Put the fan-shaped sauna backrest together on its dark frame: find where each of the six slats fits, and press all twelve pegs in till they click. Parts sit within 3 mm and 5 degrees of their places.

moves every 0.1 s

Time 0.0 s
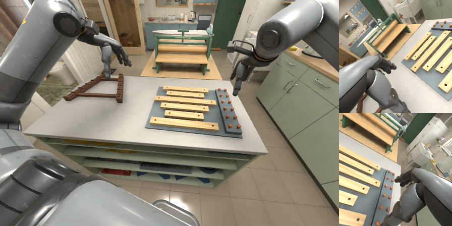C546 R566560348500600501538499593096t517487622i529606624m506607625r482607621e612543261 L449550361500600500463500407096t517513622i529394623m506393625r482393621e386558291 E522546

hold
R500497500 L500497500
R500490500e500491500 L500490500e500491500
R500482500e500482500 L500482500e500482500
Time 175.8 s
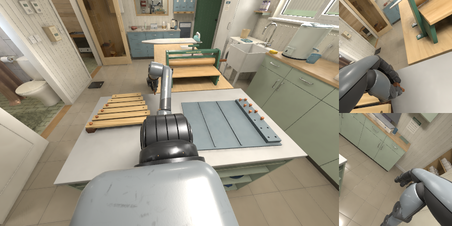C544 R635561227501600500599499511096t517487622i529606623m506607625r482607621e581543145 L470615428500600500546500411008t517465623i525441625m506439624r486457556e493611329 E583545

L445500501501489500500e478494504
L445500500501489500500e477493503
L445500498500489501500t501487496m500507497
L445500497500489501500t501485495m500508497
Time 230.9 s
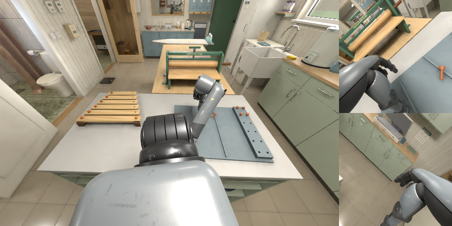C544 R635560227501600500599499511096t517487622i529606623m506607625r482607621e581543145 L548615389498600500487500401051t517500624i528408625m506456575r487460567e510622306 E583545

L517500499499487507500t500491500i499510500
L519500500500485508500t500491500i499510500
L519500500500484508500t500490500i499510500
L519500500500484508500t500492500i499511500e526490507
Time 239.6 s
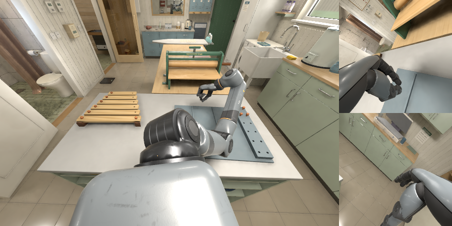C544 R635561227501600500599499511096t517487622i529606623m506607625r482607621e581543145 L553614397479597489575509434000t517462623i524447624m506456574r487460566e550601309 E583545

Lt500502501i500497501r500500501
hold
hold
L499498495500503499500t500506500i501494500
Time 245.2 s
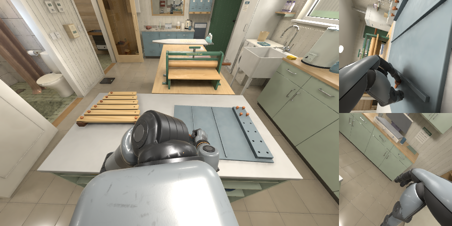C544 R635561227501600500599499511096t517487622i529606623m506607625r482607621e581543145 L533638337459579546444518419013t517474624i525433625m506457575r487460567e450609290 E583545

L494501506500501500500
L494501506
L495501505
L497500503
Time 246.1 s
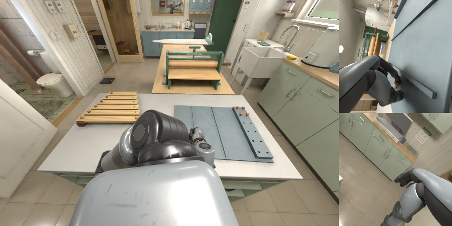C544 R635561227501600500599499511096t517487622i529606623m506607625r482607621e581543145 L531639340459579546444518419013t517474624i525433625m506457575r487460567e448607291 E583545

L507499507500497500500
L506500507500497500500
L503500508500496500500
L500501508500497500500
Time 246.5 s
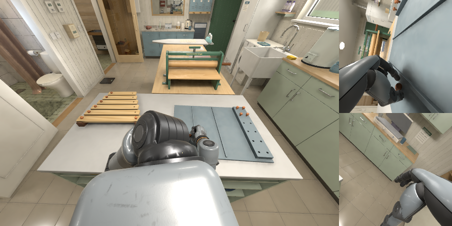C544 R635561227501600500599499511096t517487622i529606623m506607625r482607621e581543145 L533639343457579544448518416013t517474624i525433625m506457575r487460567e453611291 E583545

L497503506500498500500
L496504504
L497503502
hold
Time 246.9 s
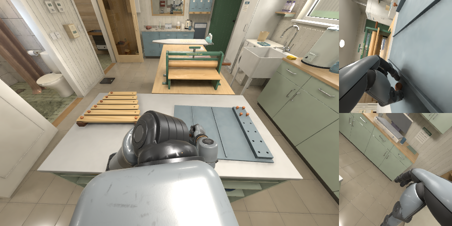C544 R635561227501600500599499511096t517487622i529606623m506607625r482607621e581543145 L532640345456579543450518415012t516474624i525433625m506457575r487460567e453611291 E583545

hold
Lt501501500
Lt501502500
L499501501499500501500
L499501501497500502500t501498500i500502500
Lt500496500i499504500
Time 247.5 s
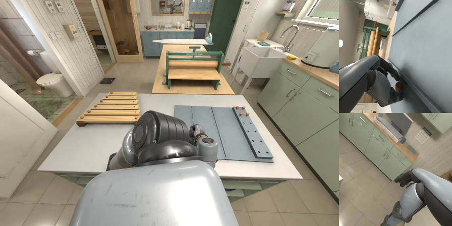C544 R635561227501600500599499511096t517487622i529606623m506607625r482607621e581543145 L532640345454579541450515415012t517473623i525433625m506457575r487460567e454611291 E583545

hold
L499500500t500496500i499504500
Lt500497500i499504500
Lt500497500i499504500
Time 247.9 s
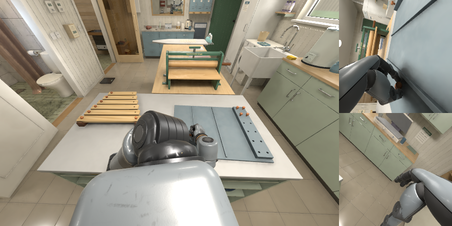C544 R635561227501600500599499511096t517487622i529606623m506607625r482607621e581543145 L532640345454579541450515415006t517469623i525438625m506457575r487460567e453611291 E583545

Lt500496500
Lt501498500i500503499
Lt501494498i499507497m500500497r500500498
Lt501492498i499509497r500500497
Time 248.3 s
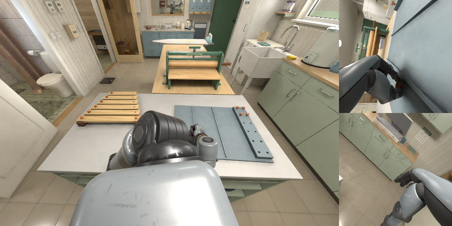C544 R635561227501600500599499511096t517487622i529606623m506607625r482607621e581543145 L532640345454579541450515415004t516469624i525440625m506457574r487460566e453611291 E583545

Lt501493498i499506498m500500497
Lt502495499i500504499m500500497r500500497
Lt502496499m500500497r500500497
Lm500500497
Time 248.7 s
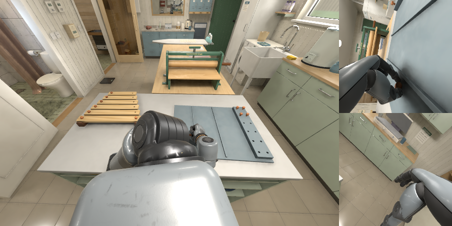C544 R635561227501600500599499511096t517487622i529606623m506607625r482607621e581543145 L532640345454579541450515415004t516468623i525440625m506456570r487460562e453611291 E583545

Lt501496499r500499498
hold
L500497500
L500494500
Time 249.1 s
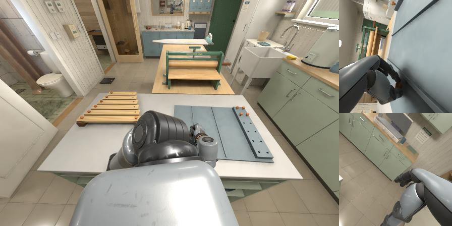C544 R635561227501600500599499511096t517487622i529606623m506607625r482607621e581543145 L532639345454579541450515415004t516468623i525440625m506456568r487459560e453611291 E583545

L500493500e500499505
L500493500e500499505
L500493500e500500502
L499493501e500501501
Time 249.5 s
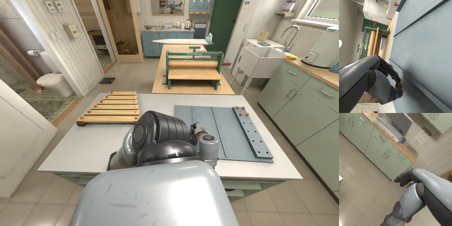C544 R635561227501600500599499511096t517487622i529606623m506607625r482607621e581543145 L532636345454579541450515415004t516468623i525440625m506456568r487459560e454611292 E583545

L499493501e500501501
L500493500e501501500
L500494500
L499494501
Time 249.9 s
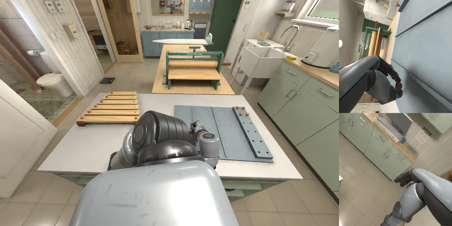C544 R635561227501600500599499511096t517487622i529606623m506607625r482607621e581543145 L531633346454579541450515415004t516468623i525440625m506456568r487459560e454612293 E583545

L499493501
L499493500
L498493500
L498494501
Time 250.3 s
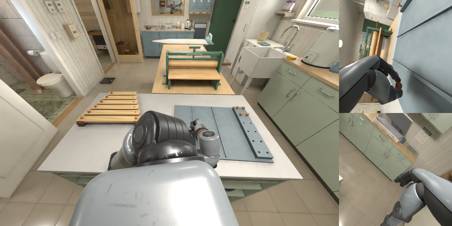C544 R635561227501600500599499511096t517487622i529606623m506607625r482607621e581543145 L531630346454579541450515415004t516468623i525440625m506456568r487459560e454612293 E583545

L498494501
L499493501
L499493502
L498494502
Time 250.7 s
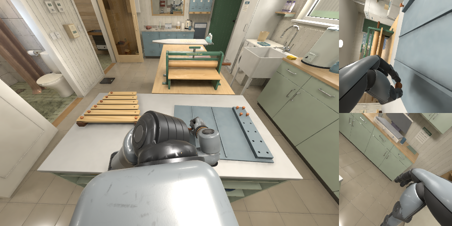C544 R635561227501600500599499511096t517487622i529606623m506607625r482607621e581543145 L530627347454579541450515415004t516468623i525440625m506456568r487459560e454612293 E583545

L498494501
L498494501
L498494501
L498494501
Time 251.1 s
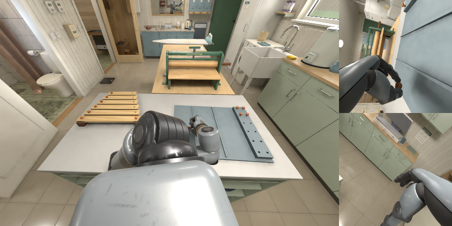C544 R635561227501600500599499511096t517487622i529606623m506607625r482607621e581543145 L530625347454579541450515415004t516468623i525440625m506456568r487459560e454612293 E583545

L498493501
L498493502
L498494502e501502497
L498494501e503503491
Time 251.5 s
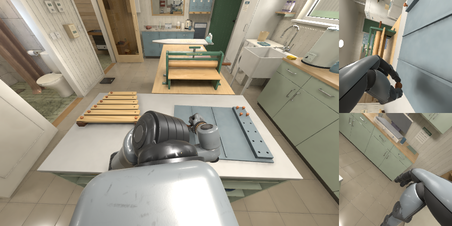C544 R635561227501600500599499511096t517487622i529606623m506607625r482607621e581543145 L529622348454579541450515415004t516468623i525440625m506456568r487459560e454612293 E583545

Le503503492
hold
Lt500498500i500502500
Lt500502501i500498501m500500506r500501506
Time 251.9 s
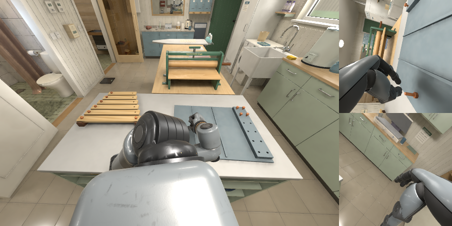C544 R635561227501600500599499511096t517487622i529606623m506607625r482607621e581543145 L528621348454579541450515415000t517464623i524445624m506456569r487459561e455613291 E583545

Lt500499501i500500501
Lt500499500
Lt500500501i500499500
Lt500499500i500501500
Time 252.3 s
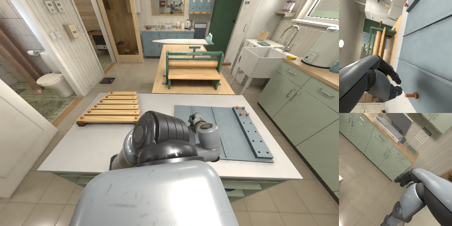C544 R635561227501600500599499511096t517487622i529606623m506607625r482607621e581543145 L528621348454579541450515415000t517464624i524443624m506456574r487460566e455613291 E583545

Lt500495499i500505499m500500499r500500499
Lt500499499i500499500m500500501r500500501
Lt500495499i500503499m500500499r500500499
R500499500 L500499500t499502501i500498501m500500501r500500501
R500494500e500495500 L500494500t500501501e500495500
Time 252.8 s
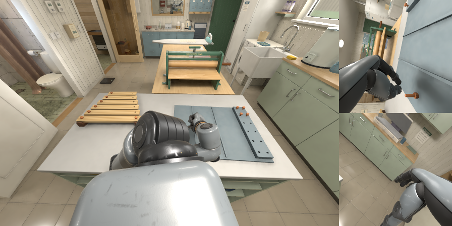C544 R635561227501600500599499511096t517487622i529606623m506607625r482607621e581543145 L529621348454579541450515415000t517461623i524446624m506456574r487460566e455613291 E583545

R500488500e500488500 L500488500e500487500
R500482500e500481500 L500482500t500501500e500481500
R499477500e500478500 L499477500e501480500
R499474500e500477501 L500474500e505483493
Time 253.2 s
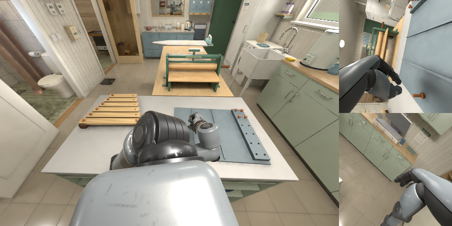C544 R635560227501600500599499511096t517487622i529606623m506607625r482607621e581543145 L528620348454579541450515415000t517463624i524444625m506456575r487460567e455613291 E583545

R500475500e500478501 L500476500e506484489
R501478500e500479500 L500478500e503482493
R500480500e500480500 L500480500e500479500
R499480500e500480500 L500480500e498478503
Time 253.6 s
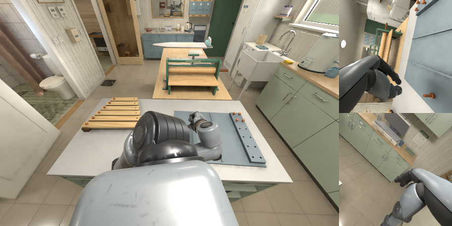C544 R635559227501600500599499511096t517487622i529606623m506607625r482607621e581543146 L529619348454579541450515415000t517463623i524444625m506456575r487460567e457614289 E583545

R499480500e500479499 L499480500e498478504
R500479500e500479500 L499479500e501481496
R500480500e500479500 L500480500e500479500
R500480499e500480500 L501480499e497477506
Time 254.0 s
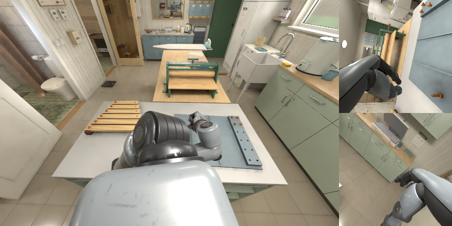C544 R635559227501600500599499511096t517487622i529606623m506607625r482607621e581542146 L529619348454579541450515415000t517463623i524444625m506456575r487460567e457614289 E583545

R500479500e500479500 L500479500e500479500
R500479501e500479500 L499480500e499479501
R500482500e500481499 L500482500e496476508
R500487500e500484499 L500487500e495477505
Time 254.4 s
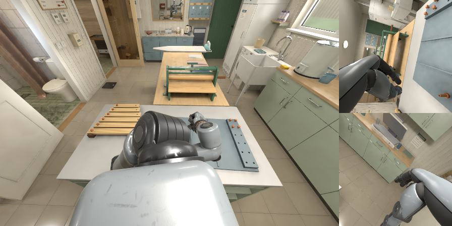C544 R635559227501600500599499511096t517487622i529606623m506607625r482607621e581543145 L529620348454579541450515415000t517463623i524444625m506456575r487460567e456613291 E583545

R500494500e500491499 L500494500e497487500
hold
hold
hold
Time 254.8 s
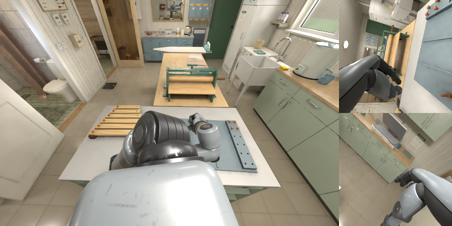C544 R635561227501600500599499511096t517487622i529606623m506607625r482607621e581543145 L529621348454579541450515415000t517463623i524444625m506456575r487460567e455612291 E583545

hold
L497504503499499497500
L495510506498498494500e489492499
L493514508497496492500e485489502
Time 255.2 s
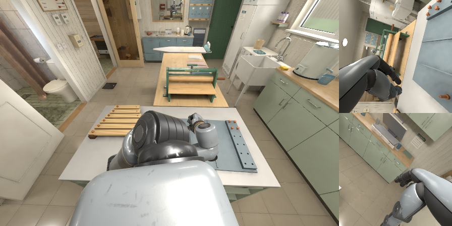C544 R635561227501600500599499511096t517487622i529606623m506607625r482607621e581543145 L528624349457581539452516414000t517463623i524444625m506456575r487460567e453611290 E583545

L492516510496495489500e485489496
L492516511495494487500e483487493
L492516510495494486500e482484495
L492516509495494485500e481482496
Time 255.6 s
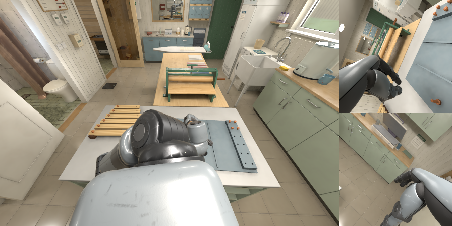C544 R635561227501600500599499511096t517487622i529606623m506607625r482607621e581543145 L525631353470591529463517409000t517463623i524444625m506456575r487460567e446605289 E583545

L492515508494494485500e482483497
L493514507494494485500e483482497
L493514507495494485500e485483495
L493515507495494485500e489487489
